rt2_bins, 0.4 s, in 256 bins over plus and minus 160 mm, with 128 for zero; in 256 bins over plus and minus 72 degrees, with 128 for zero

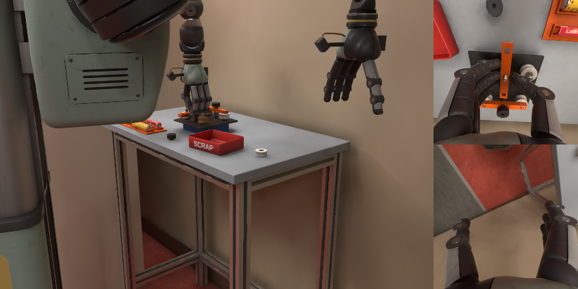R 563 61 183, 0 0 -100, 0 100 0, 126, tips 0 -75 145, 23 74 147, 0 74 147, -23 74 147. L 341 589 73, 0 -1 -100, -35 94 -1, 13, tips 0 15 142, 23 -16 146, 0 -16 146, -23 -16 146. Base. Camera 24 -720 353, 27 92 -28, 96 -29 -1

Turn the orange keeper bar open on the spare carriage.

0 128 128 128 128 128 128 0 128 128 128 128 128 128 128 128 128 128 128 128 129 127 145 128 128 132 189 128 139 130 128 120 128 128 118 128 128 119 128 128 128 128
